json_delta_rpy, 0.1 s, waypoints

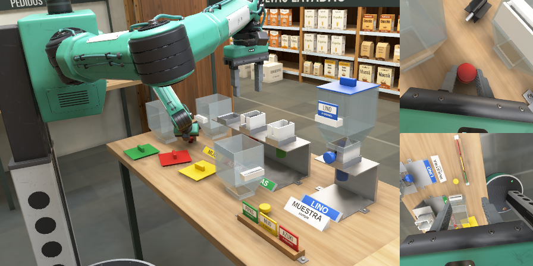R 500 -361 440, 0 0 -100, -98 -21 0, 60. L 513 385 24, 30 64 -71, 91 -42 1, 36. Base. Camera 106 -1285 710, 25 90 -36, 95 -29 -8

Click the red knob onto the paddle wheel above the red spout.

{"right": {"position": {"x": -0.1, "y": 0.2, "z": 0.1}, "rotation": {"roll": -0.1, "pitch": 0.0, "yaw": -0.3}}, "left": {"position": {"x": 0.0, "y": -0.1, "z": 2.2}, "rotation": {"roll": 0.0, "pitch": 0.4, "yaw": 0.0}, "grip": 0.24}, "base": {"forward": 0.4, "left": -0.5, "turn_left": 0.0}}
